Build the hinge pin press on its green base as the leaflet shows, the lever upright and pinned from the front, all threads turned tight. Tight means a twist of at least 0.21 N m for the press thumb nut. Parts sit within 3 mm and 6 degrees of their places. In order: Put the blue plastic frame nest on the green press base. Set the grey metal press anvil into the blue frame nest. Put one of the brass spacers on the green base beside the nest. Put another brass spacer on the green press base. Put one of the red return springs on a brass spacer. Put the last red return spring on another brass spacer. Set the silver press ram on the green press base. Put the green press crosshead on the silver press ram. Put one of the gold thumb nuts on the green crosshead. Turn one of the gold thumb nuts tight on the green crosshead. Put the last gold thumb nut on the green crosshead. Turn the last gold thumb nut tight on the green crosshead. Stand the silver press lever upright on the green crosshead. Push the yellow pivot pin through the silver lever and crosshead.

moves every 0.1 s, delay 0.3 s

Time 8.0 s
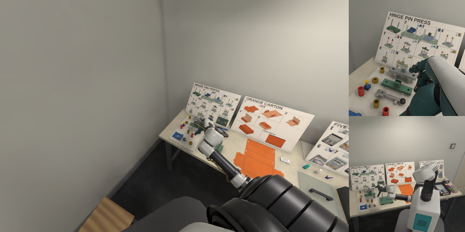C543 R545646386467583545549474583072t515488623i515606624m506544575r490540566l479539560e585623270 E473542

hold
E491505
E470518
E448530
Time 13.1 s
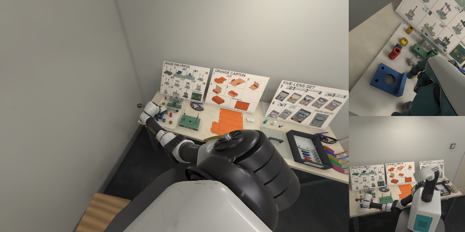C551 R474677398500600500531500595047t515504624i515590625m506544574r490540566l479539560e508620305 E459551

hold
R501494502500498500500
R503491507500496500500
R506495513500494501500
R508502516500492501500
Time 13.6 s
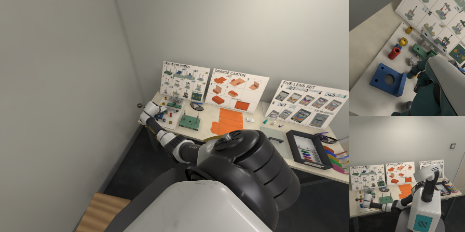C551 R475677398500600500531500595047t515504624i515590625m506544574r490540566l479539560e508620305 E459551

R507504514500493500500
R504502509500496500500
hold
R500498499501499500500
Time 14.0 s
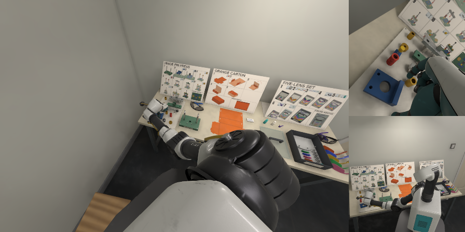C551 R477676404500600500522501598047t515504624i515590625m506544574r490540566l479539560e510619308 E459551

hold
R500499498500500500500
hold
R500498499
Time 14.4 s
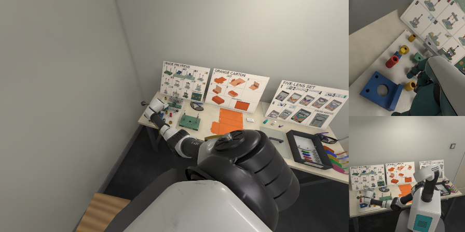C551 R478677405500600500519500598047t515504624i515590625m506544574r490540566l479539560e511618310 E459551

R500501499
R500507499
R500513499500501500500
R500514499
R500512499
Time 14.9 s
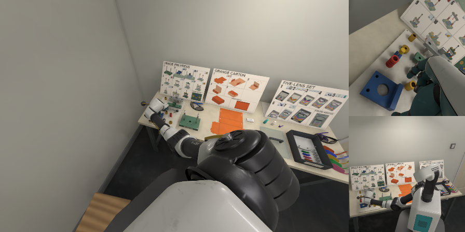C551 R478677405500600500520500598047t515504624i515590625m506544574r490540566l479539560e510618310 E459551

R500508499
R500504499
hold
hold
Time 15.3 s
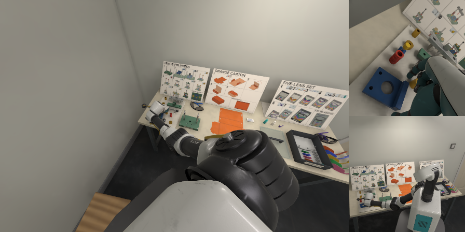C551 R478684405500600499521501598047t515504624i515590625m506544574r490540566l479539560e509616312 E459551

hold
Rt500506500i500493500
hold
Rt500505500i500494500
Rt500505500i500494500
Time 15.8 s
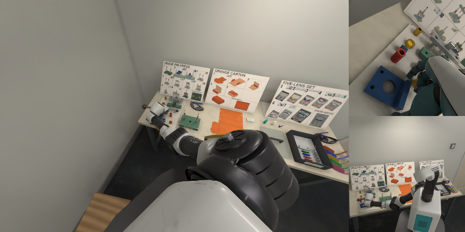C551 R478685406500600500520501598047t515505624i515589625m506544574r490540566l479539560e508616312 E459551

Rt500505500i500494500
Ri500495500
Rt500505500i500494500m500500499l500500499
Rt501518498i502482498m500500497r500500498l500500498
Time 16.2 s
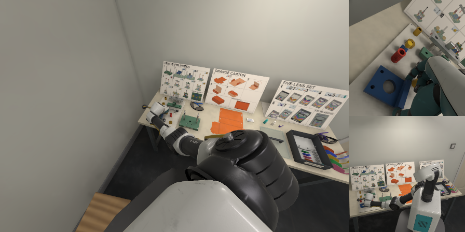C551 R478685406500600499520501598036t515511624i515580625m506544574r490540566l479539560e508616312 E459551

Rt502529494i503472493r500500497l501500497
Rt502532493i503470492m500500497r500500497
Rt502533492i503468491m500500497r500500497l501501497
Rm500500497r500500497
Rm500500497r500500497l500500498
Rm500500497r500500497l500500498
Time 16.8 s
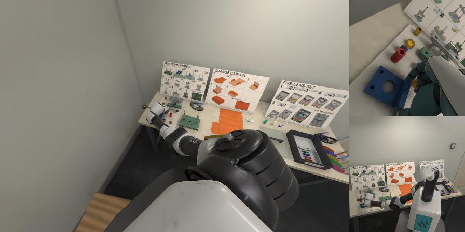C551 R478685406500600499520501598033t515513624i515578625m506544571r490540563l479539557e508616312 E459551

hold
R500497499m500500497r500501498l500501498
R500489499
R501479498500499500500
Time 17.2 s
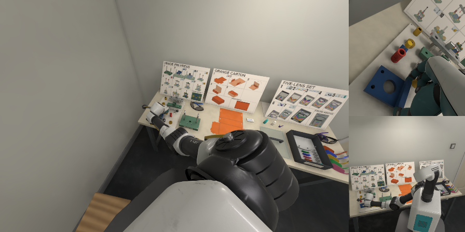C551 R478685406500600499520501598032t515513624i514578625m506544567r490540560l479540554e508616312 E459551

R506470498500493500500m500501498r500501499l500501499
R511465498500486500500
R514462497500482500500
R514462497500481500500r499501499l500500499
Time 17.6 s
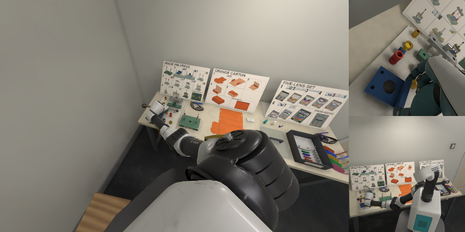C551 R478681405500600499520501598032t515513624i514578625m506544564r490541558l479541552e510617311 E459551

R515463497500480500500
R515465497500480500500
R517467496500481500500
R519470496500481500500
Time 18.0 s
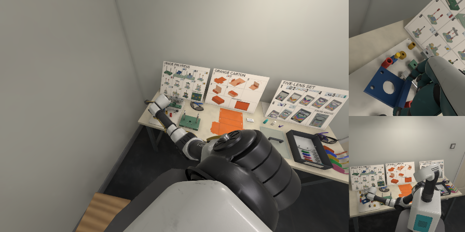C551 R483667405500600500497500600033t515513624i514578625m506545563r490542557l478542551e521621309 E459551

R522474496500480500500
R524477496499480500500
R527480496499481500500
R529484495500481500500
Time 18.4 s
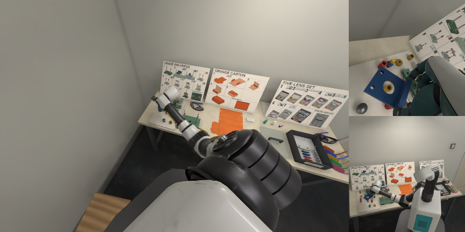C551 R490654404500600500469500595033t515513624i514578625m506545563r490542556l478542551e536621311 E459551

R532488495500480501500
R534491495499480501500
R536494495499481500500
R537497494500481500500
